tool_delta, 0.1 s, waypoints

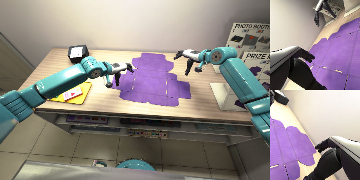R 267 443 493, -10 97 22, -41 -24 88, 96, tips 15 -12 123, 21 106 124, 4 106 125. L -59 477 431, 17 97 17, -68 24 -70, 96, tips 15 12 123, 21 -106 124, 4 -106 125. Base. Head 5 54. Camera 563, 0 81 58, 100 0 0

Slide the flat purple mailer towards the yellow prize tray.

R487514555500501501500 L500506524 B500501500 E496501
